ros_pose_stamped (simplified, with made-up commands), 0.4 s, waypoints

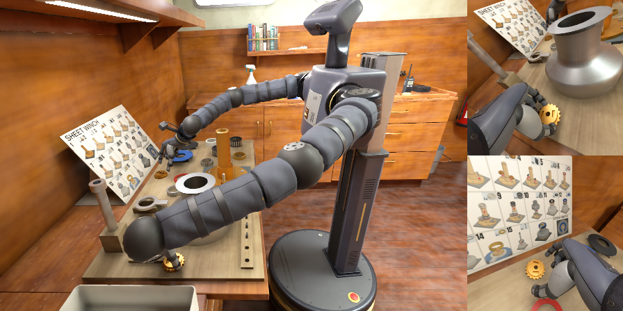R 705 -28 64, 35 23 -91, 56 -83 1, 45, tips 15 5 124, 15 88 126, 6 43 74, -10 41 66, -22 39 59. L 603 428 32, -21 -16 -96, -58 82 0, 25, tips 15 -18 124, 15 -71 125, 7 -44 66, -10 -43 58, -21 -41 53. Base. Camera 454 867 510, -4 -90 -43, -100 6 -4
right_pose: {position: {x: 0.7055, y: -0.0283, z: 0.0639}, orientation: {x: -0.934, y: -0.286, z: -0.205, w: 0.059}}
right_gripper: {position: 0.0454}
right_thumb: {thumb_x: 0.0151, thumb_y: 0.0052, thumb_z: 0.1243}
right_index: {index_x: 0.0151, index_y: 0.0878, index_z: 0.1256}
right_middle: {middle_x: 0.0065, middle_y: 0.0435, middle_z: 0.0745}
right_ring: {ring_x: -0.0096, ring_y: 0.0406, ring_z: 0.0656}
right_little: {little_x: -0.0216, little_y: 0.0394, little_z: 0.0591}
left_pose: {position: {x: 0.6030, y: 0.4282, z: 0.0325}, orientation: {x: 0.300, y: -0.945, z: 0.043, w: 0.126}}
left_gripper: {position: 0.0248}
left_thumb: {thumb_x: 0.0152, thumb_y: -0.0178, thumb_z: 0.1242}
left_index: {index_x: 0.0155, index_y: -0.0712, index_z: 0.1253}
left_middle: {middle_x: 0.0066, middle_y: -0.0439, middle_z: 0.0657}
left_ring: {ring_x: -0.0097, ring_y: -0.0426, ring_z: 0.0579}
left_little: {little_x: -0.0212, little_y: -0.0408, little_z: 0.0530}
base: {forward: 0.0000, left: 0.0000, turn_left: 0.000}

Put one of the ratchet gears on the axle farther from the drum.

right_pose: {position: {x: 0.7255, y: -0.0272, z: 0.0498}, orientation: {x: -0.952, y: -0.213, z: -0.213, w: 0.047}}
right_gripper: {position: 0.0450}
right_thumb: {thumb_x: 0.0151, thumb_y: 0.0057, thumb_z: 0.1247}
right_index: {index_x: 0.0151, index_y: 0.0879, index_z: 0.1256}
right_middle: {middle_x: 0.0063, middle_y: 0.0439, middle_z: 0.0748}
right_ring: {ring_x: -0.0097, ring_y: 0.0406, ring_z: 0.0657}
right_little: {little_x: -0.0214, little_y: 0.0394, little_z: 0.0592}
left_pose: {position: {x: 0.6028, y: 0.4284, z: 0.0322}, orientation: {x: 0.300, y: -0.945, z: 0.042, w: 0.126}}
left_gripper: {position: 0.0098}
left_thumb: {thumb_x: 0.0156, thumb_y: -0.0248, thumb_z: 0.1233}
left_index: {index_x: 0.0157, index_y: -0.0649, index_z: 0.1241}
left_middle: {middle_x: 0.0066, middle_y: -0.0444, middle_z: 0.0652}
left_ring: {ring_x: -0.0097, ring_y: -0.0416, ring_z: 0.0589}
left_little: {little_x: -0.0212, little_y: -0.0409, little_z: 0.0526}
